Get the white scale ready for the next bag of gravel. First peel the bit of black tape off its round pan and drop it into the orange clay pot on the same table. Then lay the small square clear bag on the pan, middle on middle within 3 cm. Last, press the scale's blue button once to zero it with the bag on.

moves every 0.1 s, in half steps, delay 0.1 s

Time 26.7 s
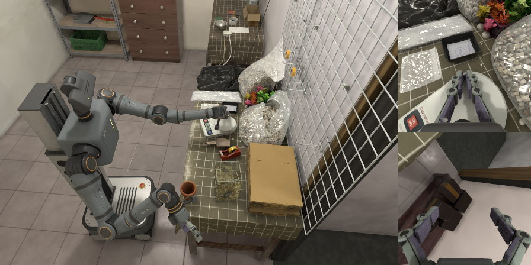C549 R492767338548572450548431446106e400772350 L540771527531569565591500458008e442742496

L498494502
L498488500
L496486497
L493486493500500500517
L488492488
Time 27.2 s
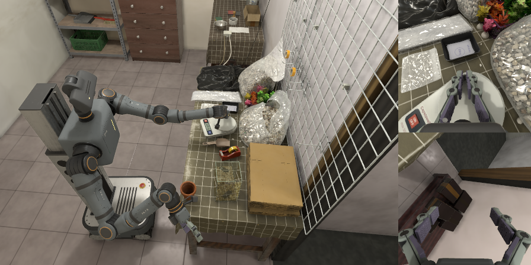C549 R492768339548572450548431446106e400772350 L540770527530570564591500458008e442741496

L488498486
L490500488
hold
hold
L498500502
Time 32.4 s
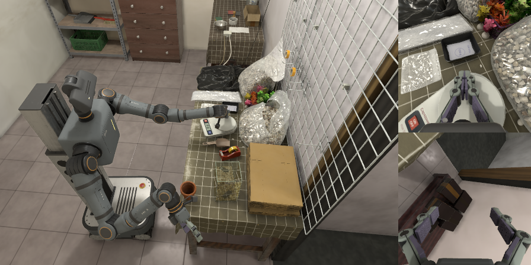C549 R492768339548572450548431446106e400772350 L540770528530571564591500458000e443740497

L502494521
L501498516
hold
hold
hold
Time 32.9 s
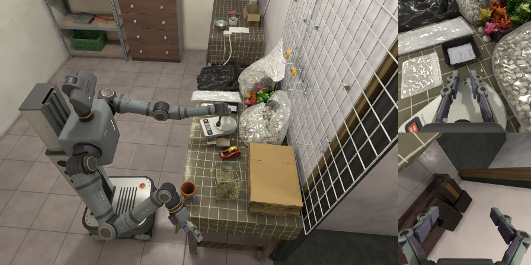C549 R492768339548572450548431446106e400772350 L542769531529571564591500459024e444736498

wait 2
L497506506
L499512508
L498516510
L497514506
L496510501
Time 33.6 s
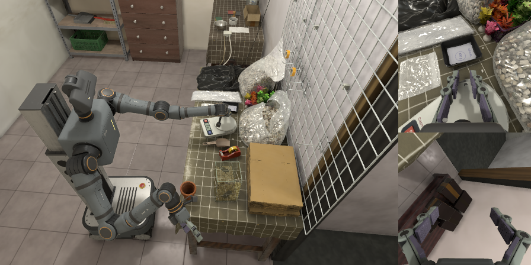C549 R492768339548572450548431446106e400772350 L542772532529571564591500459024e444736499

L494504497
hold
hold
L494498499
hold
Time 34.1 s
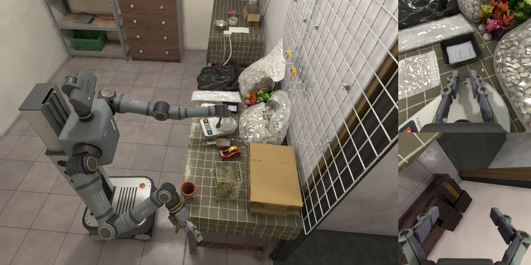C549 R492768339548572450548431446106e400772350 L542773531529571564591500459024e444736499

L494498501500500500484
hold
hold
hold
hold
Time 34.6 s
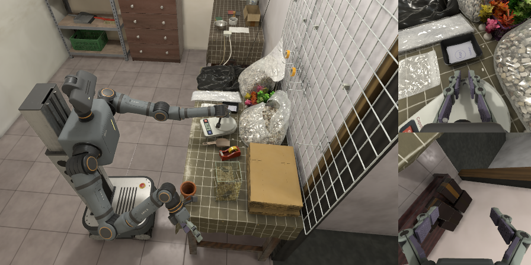C549 R492768339548572450548431446106e400772350 L542773531529571564591500459011e444737499

L496498501
hold
hold
L498492502500500498500
L498484502
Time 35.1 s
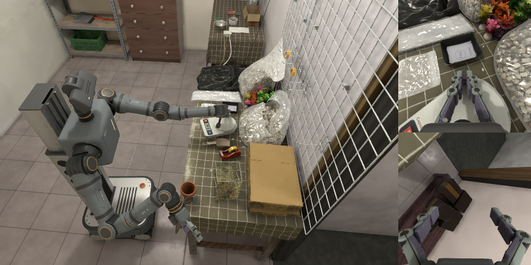C549 R492768339548572450548431446106e400772350 L542773531529571564591500459007e444737499

L498468502499498496500
L495454503499496496500
L492434501495492495500
L487420494493490495500
L481420468480488497500
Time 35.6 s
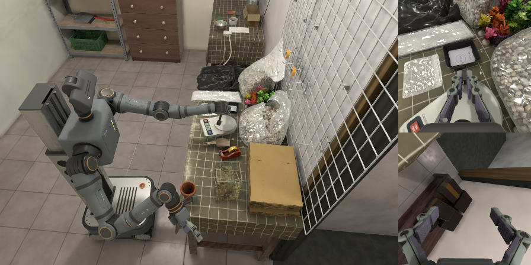C549 R492768339548572450548431446106e400772350 L542765531529571564592497461007e444736499

L476432437468490498500
L473454412459494503500
L473472398454498506500
L473486390454504510500
L471492385453506512500
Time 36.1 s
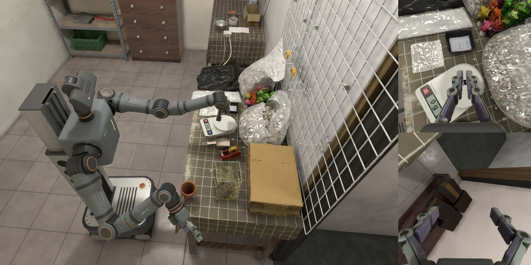C549 R492768339548572450548431446106e400772350 L538754517526584547594489467007e445730496

L468496381453510512500
L468496381455512514500
L464500380455514514500
L464500380456516517500
L460502381456518517500
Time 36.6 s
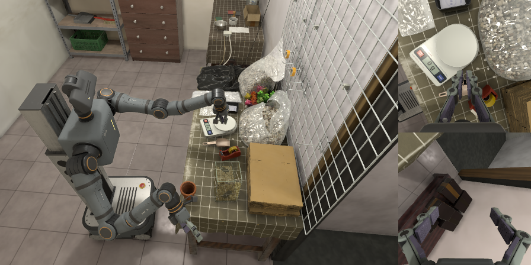C549 R492768339548572450548431446106e400772350 L532753492520597517592487464007e445726493

L460502381456520517500
L456502383458520517500
L455504385458520519500
L453504384458520519500
L451504386458520519500
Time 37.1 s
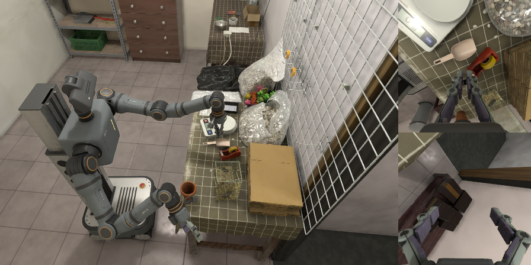C549 R492768338548572450548431446106e400772350 L524753468508599486588486455007e444726489

L450502390458518519500
L448504391458518521500
L446504393458516521500
L445504397458516521500
L445504399457514523500
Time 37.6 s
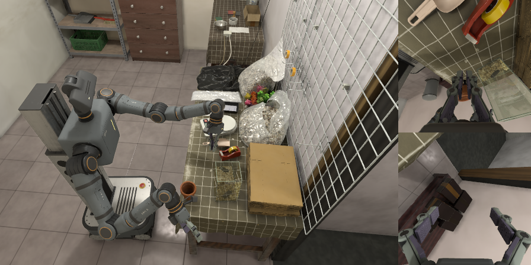C549 R492768338548572450548431446106e400772350 L515754445492591459584484448007e444727485

L444502403459514523500
L445504407459512525500
L444506411459510527500
L446508415460506530500
L445508419460504530500
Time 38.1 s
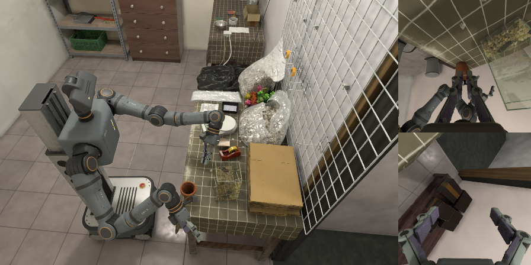C549 R492768338548572450548431446106e400772350 L504755425473573437582483445007e442730482

L448508424462502532500
L448510428464500532500
L451510435466500535500
L451514441468498535500
L458512448470498533500
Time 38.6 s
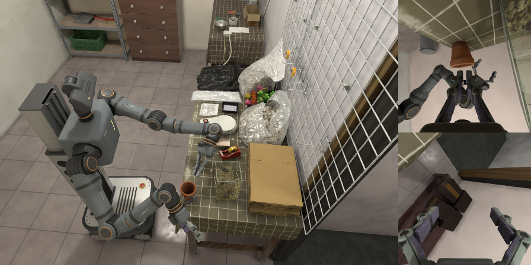C549 R492768338548572450548431446106e400772350 L494757409458546422585489448007e440735479

L463512457474496530500
L471508467479496525500
L474508477484496522500
L480504484487496514500
L484504489490498510500
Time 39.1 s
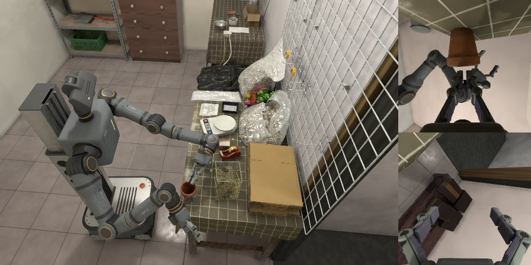C549 R492768338548572450548431446106e400772350 L488760401453524415587498451007e438739476

L489500494
L492498497497500506500
L494498501
hold
hold
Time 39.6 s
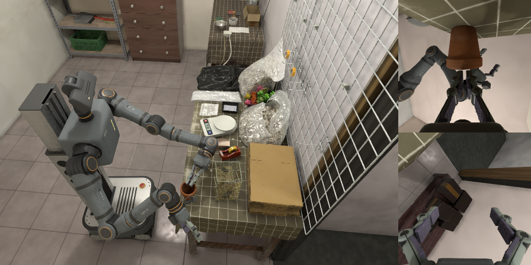C549 R492768338548572450548431446106e400772350 L487760399453519414588500452007e438741476

hold
hold
hold
L493496503
hold
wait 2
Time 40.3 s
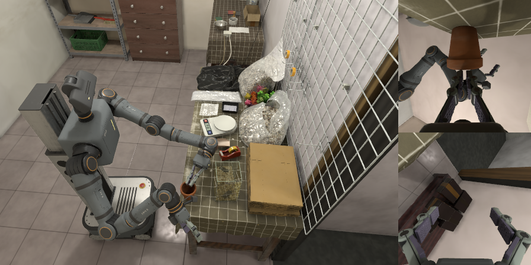C549 R492768338548572450548431446106e400772350 L487761399453519414588500452007e437742476

L495496503
hold
hold
L495496503498500500521
hold
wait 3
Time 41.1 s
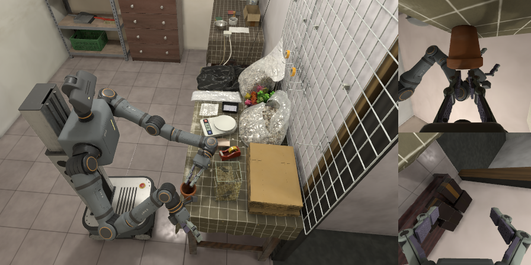C549 R492768338548572450548431446106e400772350 L487760399453519414588500452022e437742476

hold
hold
hold
hold
hold
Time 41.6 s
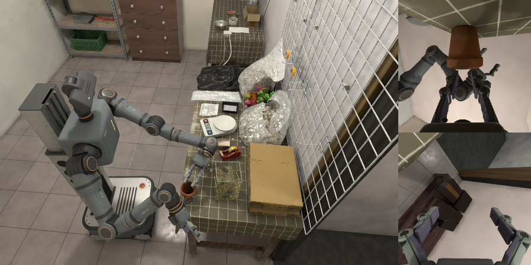C549 R492768338548572450548431446106e400772350 L487760399453519414588500452028e437742476

L496494513501502494500
L499492526502504490500
L508486548503506482500
L521482567504506474500
L534476587506504465500
L545474601510502457500
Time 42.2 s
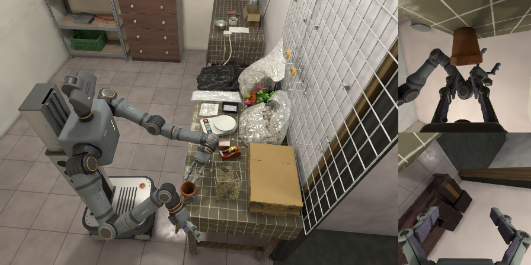C549 R492768338548572450548431446106e400772350 L488759405452524415586494450028e438742478

L551478613510498453500
L555482617512496453503
L554490621514494454500
L554494621516492454500
L552498623516490454500
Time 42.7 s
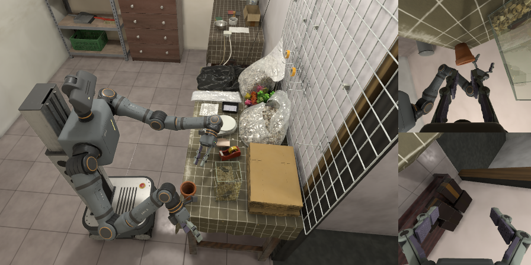C549 R492768339548572450548431446106e400772350 L499755427464544417581471449028e440743488

L550500622518490454500
L547500624520488457500
L545500626522488457500
L541500625521488459500
L539502625523488459500
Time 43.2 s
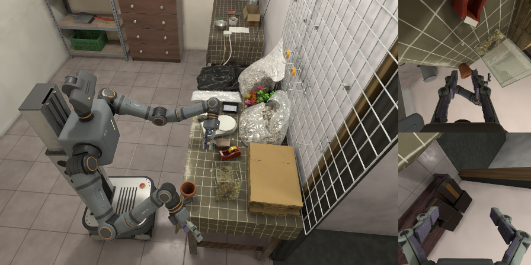C549 R492768339548572450548431446106e400772350 L510755453488562423573453450031e440747499

L535502624525488460500
L531502623527488460503
L527502624529488460500
L521504623531488463500
L517504625532488465500
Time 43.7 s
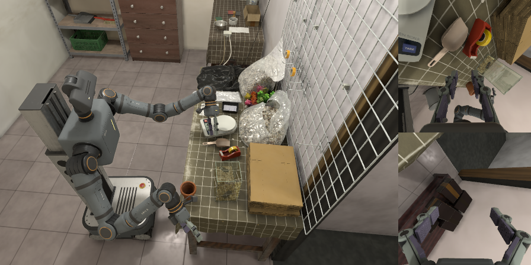C549 R492768339548572450548431446106e400772350 L518756478514575435561442446031e438751511

L511504622532488465500
L507504621534490467500
L502506618536490468500
L498508617540492470500
L490510614541494473500
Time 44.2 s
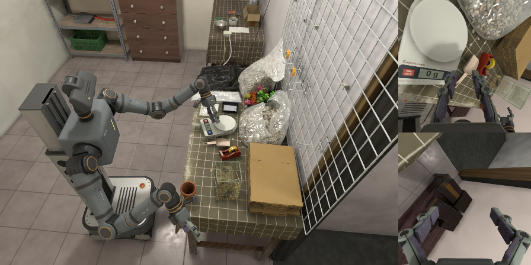C549 R492768339548572450548431446106e400772350 L521757504538581456551442437034e433757522

L485510609543496475500
L480512604545496477503
L477512599544498479500
L471512594546498482500
L468514590546502484500
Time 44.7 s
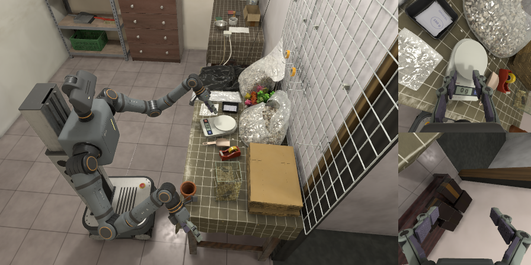C549 R492768339548572450548431446106e400772350 L518759526554582483544455423037e424763532

L463516583547504486500
L461518574548506490500
L458518566548506492500
L458516554543508495500
L462514542537508496500
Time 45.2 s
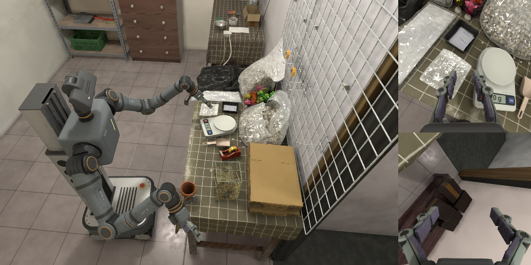C549 R492767339548572450548431446106e400772350 L511763543562578508538479410037e411768542

L468512531531506499500
L476510520522506500500
L483506513514504500500
L490502508508502499500
hold
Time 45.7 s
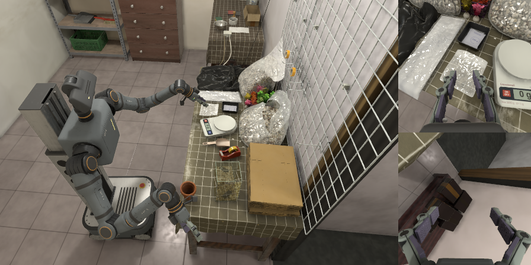C549 R492767339548572450548431446106e400772350 L505766550564574521534498406037e402770547

L496498501502500500500
hold
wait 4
L500498500
L502498498
hold
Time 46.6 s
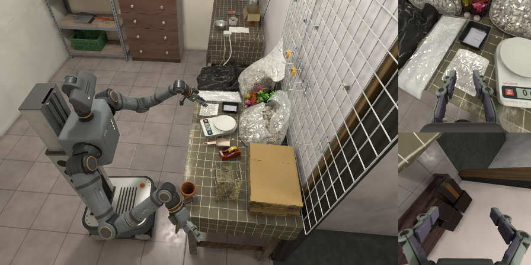C549 R492767339548572450548431446106e400772350 L505766550564574522533500406037e402770548

hold
hold
hold
L504508503
L513520506500500500503
L525538510
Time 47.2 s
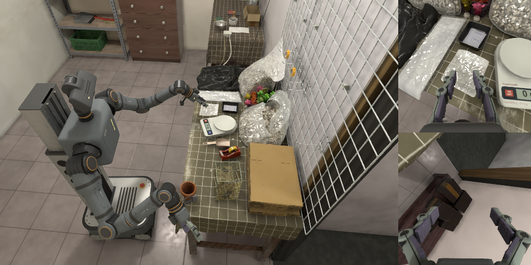C549 R492767339548572450548431446106e400772350 L506767550564574522533500406037e402770547

L532546514
L532546514
L526540513
L519534509
L513528506
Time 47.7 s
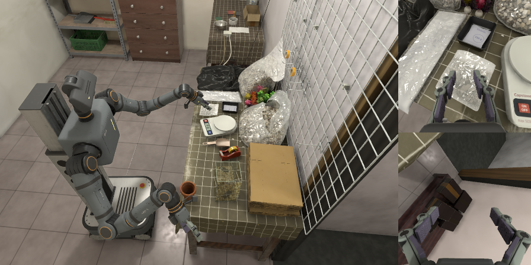C549 R492768339548572450548431446106e400772350 L512776553564574522533500406040e404772543

L508526503
L506522503
L502516502
hold
hold
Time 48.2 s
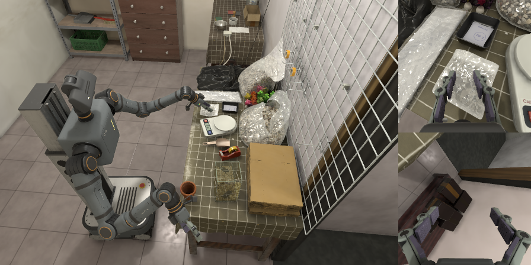C549 R492767339548572450548431446106e400772350 L514780553564573522533500406040e404773541

hold
L500508502500498500490
L500508502500498500490
L500508502500500502490
L500508502500500502490
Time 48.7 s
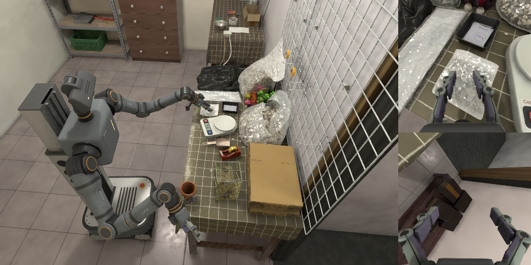C549 R492768338548572450548431446106e400772350 L514780553565573523534500406036e404774541

L498508502500500502490
L497508504500500502490
L498508502500500502490
L498508502500500502490
L498508502500500502491
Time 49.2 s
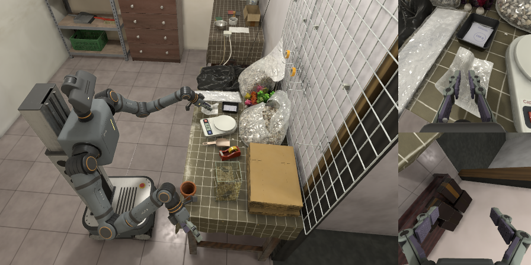C549 R492767339548572450548431446106e400772350 L514780553565573523533500406015e404774541

L498508502500500502493
L498508502500500502495
hold
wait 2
L498492502
L500474500
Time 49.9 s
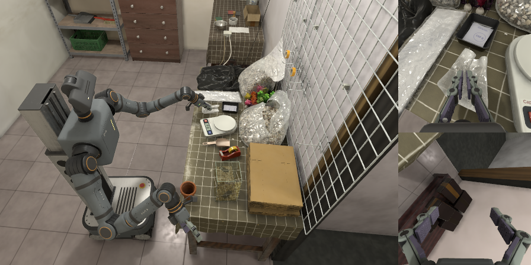C549 R492768338548572450548431446106e400772350 L514780553565573523533500406007e404774541

L503452494
L509432483
L518418465
L530412444500504500500
L545428418500510500490
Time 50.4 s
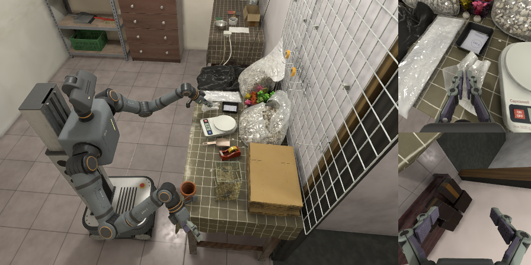C549 R492767339548572450548431446106e400772350 L515771551564573523533500406005e409771539

L556450398500518498500
L565478385500524498500
L567496382501528496500
L564506387501528496500
L557510396501526496500
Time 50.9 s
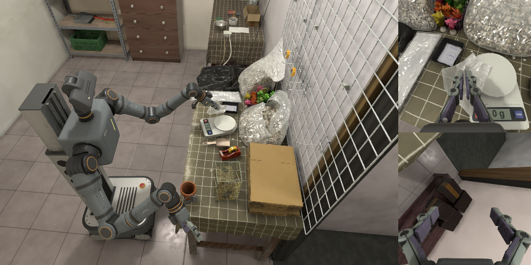C549 R492768339548572450548431446106e400772350 L527761531566573515522500402003e424768521

L545508418500520498500
L531506440500516498500
L518504469
hold
L500498498
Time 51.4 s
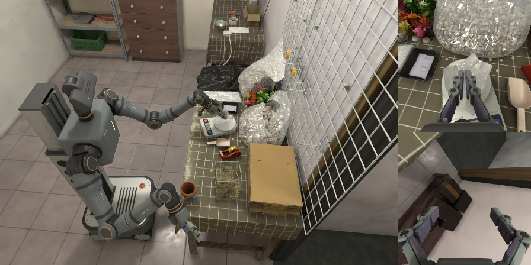C549 R492768339548572450548431446106e400772350 L536763515569572506508501400003e429766509

hold
hold
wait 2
L497500504
hold
hold
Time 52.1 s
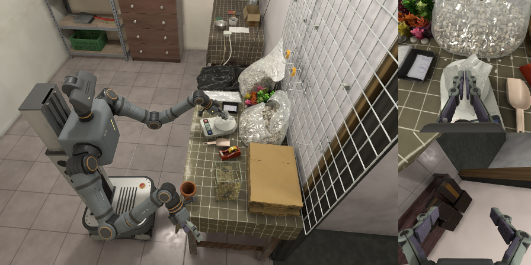C549 R492768339548572450548431446106e400772350 L537763514569572505507500400003e429766509

hold
hold
L498510502
L498524502
L498536502
L500538500
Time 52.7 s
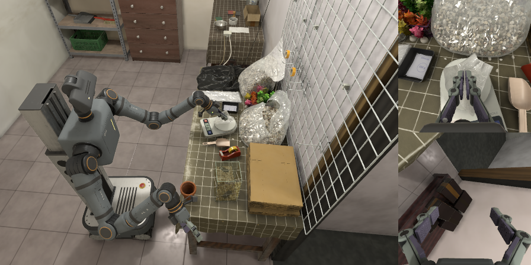C549 R492768339548572450548431446106e400772350 L536766515569572505507500400003e428767509

L500526500
L498512500498502500518
hold
hold
hold
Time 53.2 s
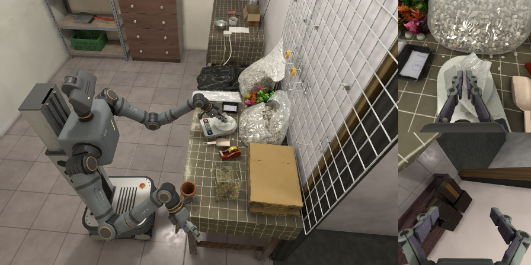C549 R492767339548572450548431446106e400772350 L536770514569572504507500400010e426769510

hold
hold
hold
hold
L492488501
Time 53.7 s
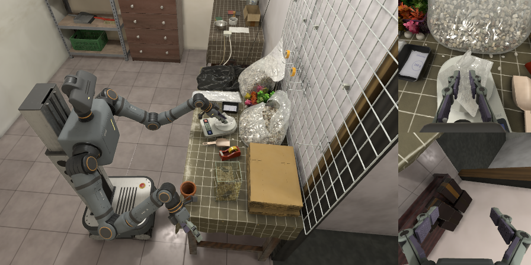C549 R492768339548572450548431446106e400772350 L536770515569572504507500400021e426769510

L484474499
L474458498
L465450494
L454454482
L443466466500500500497
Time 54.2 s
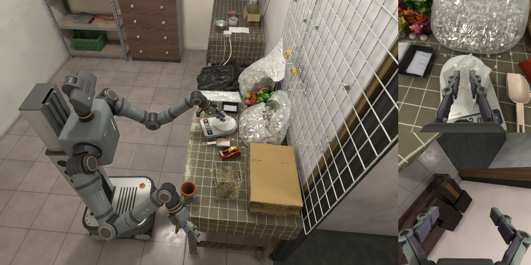C549 R492768339548572450548431446106e400772350 L532764514569572504507500400021e426769510

L428484447500502502500
L418498433500504502487
L417516429501510504500
L424528434501516506487
L440530449501518506500
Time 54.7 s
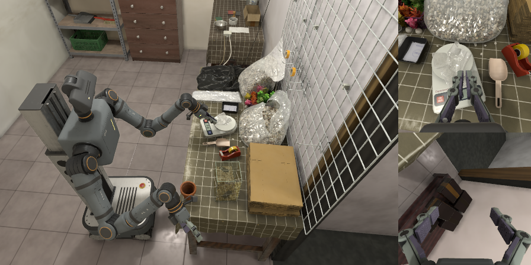C549 R492768338548572450548431446106e400772350 L518762502569572503504500400003e420775501

L458526464499516506500
L475516481
hold
hold
hold
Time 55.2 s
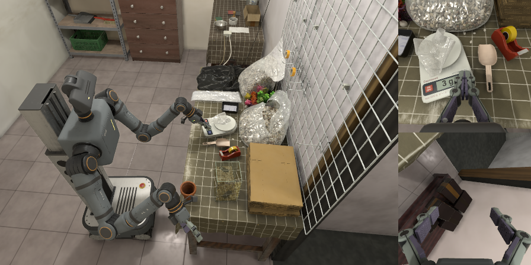C549 R492768339548572450548431446106e400772350 L511767496567575497495500400000e414780495

hold
hold
hold
hold
hold
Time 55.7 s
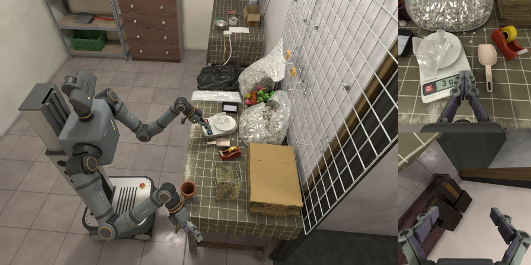C549 R492768339548572450548431446106e400772350 L511767496566575497495500400000e414780495

hold
hold
hold
hold
hold
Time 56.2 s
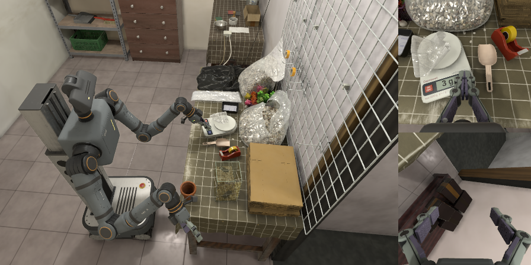C549 R492768339548572450548431446106e400772350 L511767496566575497495500400000e414780495

hold
hold
hold
hold
hold
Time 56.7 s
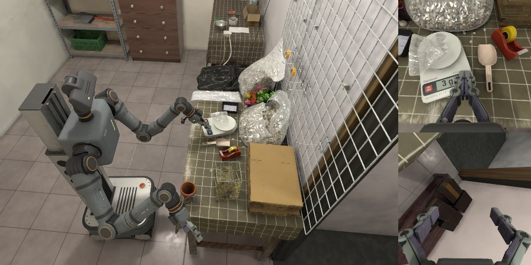C549 R492768339548572450548431446106e400772350 L511767496566575497495500400000e414780495

hold
hold
hold
hold
hold
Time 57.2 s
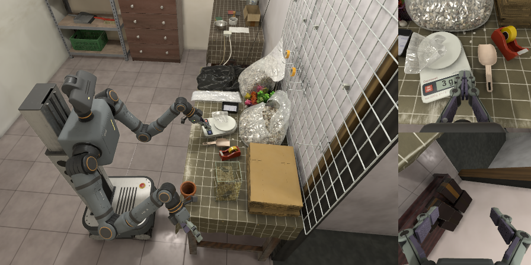C549 R492768339548572450548431446106e400772350 L511767496566575497495500400000e414780495

hold
hold
hold
hold
hold
